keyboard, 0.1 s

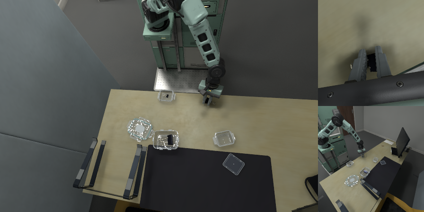R 108 883 378, -16 93 -33, -90 0 43, 16. Camera 908, -16 91 39, 99 17 0

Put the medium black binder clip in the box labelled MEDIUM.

> d5 r10 s13 q4 x7
